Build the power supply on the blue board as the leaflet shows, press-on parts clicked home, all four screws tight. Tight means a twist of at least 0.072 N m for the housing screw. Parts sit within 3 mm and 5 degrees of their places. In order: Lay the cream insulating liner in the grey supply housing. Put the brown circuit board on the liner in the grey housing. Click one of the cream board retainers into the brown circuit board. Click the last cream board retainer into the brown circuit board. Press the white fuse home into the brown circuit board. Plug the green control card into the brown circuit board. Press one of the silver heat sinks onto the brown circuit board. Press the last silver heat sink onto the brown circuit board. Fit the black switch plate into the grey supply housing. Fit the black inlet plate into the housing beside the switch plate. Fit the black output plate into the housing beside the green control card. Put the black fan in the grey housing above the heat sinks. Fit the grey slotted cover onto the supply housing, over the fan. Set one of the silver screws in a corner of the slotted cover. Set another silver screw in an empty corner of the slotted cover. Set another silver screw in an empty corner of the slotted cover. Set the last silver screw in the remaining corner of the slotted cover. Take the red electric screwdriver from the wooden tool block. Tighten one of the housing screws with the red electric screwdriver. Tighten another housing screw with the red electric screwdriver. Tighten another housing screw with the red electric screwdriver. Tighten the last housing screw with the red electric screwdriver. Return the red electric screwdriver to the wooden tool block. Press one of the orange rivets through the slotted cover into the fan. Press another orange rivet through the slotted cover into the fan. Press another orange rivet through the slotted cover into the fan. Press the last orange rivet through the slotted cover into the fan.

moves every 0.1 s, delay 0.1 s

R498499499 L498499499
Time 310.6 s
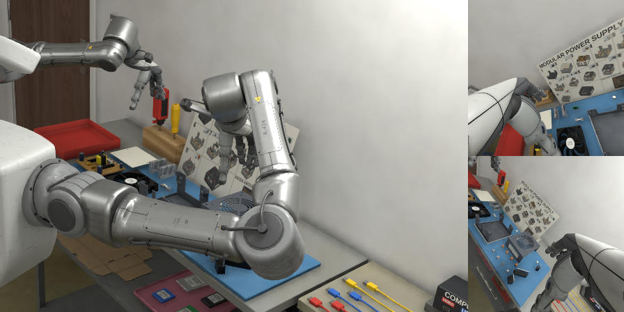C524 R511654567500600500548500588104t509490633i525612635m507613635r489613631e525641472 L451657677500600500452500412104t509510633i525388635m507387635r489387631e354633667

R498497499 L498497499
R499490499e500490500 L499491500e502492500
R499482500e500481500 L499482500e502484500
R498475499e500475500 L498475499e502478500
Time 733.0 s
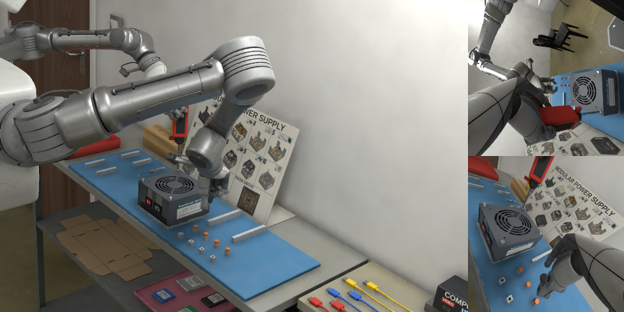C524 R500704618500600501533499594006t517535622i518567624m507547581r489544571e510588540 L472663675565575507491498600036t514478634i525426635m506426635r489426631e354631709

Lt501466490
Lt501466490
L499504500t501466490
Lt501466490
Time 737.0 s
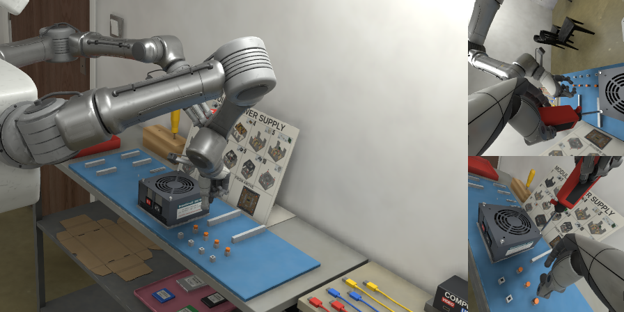C524 R500705618500600501533499594006t517535622i518567624m507547581r489544571e510588539 L495660649564576508491497600036t514478634i525425636m506426636r489426631e381628702

Lt499466489
Lt499466490
Lt499466490
Lt499466489
L499501500t499466489
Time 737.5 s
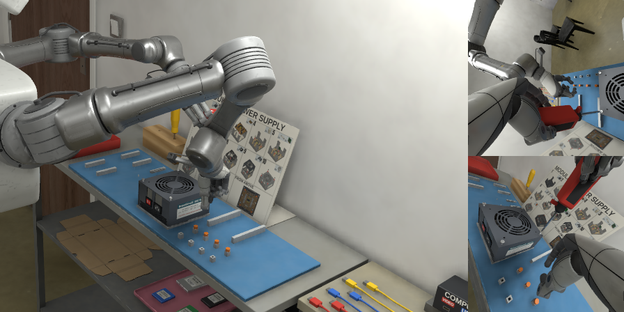C524 R500705618500600501533500594006t517535622i518567624m507547581r489544571e510588539 L494660650565576508491498600036t514478634i525425636m506426636r489426631e381628702

L499504500499500499500t499466489
L499505499t499466490
L499503499t499466490
L498502499t499466490
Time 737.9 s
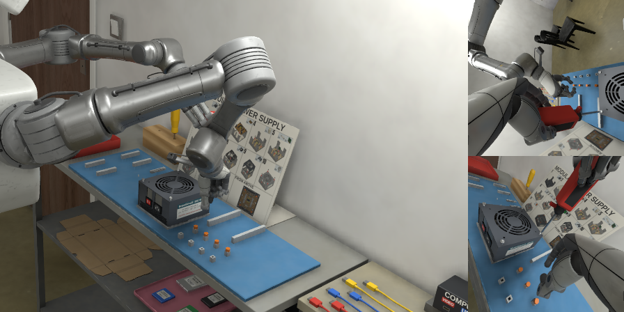C524 R500705618500600501533500594006t517535622i518567624m507547581r489544571e510588539 L495662650565575507491499600036t514478634i525425636m506426636r489426631e381630702

L498502499t499466489
L498502499t499466490
L499503499t499466490
L499504500t499466490
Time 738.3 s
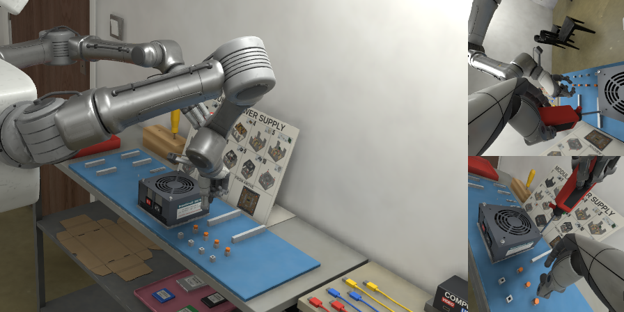C524 R500704618500600501533499594006t517535622i518567624m507547581r489544571e510588539 L495663650566575507491498600036t514478634i524426635m506426636r489426631e381631702

L499504500t499466490
Lt499466490
Lt499466490
L499504500t499466490
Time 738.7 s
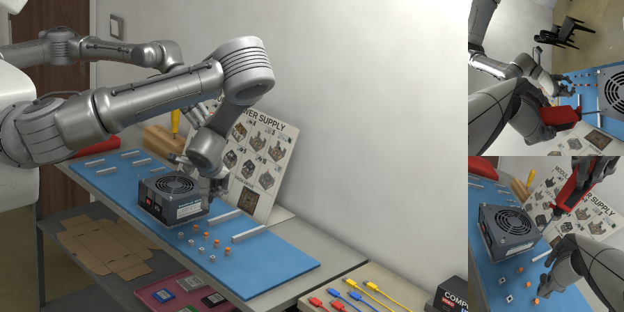C524 R500704618500600501533499594006t517535622i518567624m507547581r489544571e510588540 L495663650566575507491498600036t514478634i524426635m506426635r489426631e381631702

Lt499466490
L499504499t499466490
Lt499466490
Lt499466490
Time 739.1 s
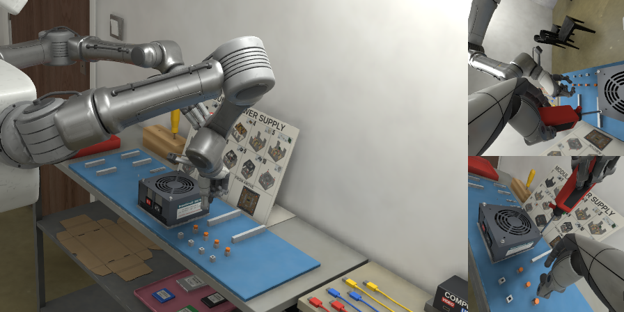C524 R500705618500600501533499594006t517535622i518567624m507547581r489544571e510588540 L495663650566575507491498600036t514478634i524426635m506426635r489426631e381631702

L499504500t499466490
Lt499466490
Lt499466490
Lt499466490
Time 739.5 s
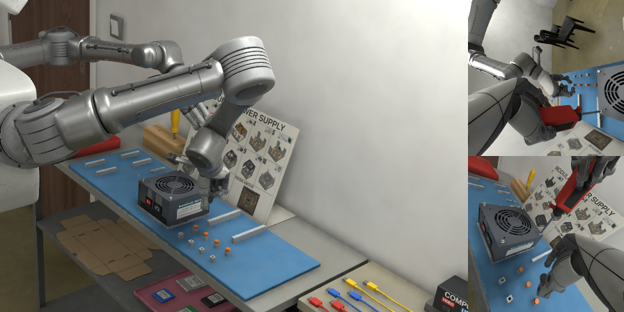C524 R500704618500600501533499594006t517535622i518567624m507547581r489544571e510588540 L495663650566575507491498600036t514478634i524426635m506426635r489426631e381631702

L499504499t498466490
Lt498466490
Lt498466490
L499504500t498466490
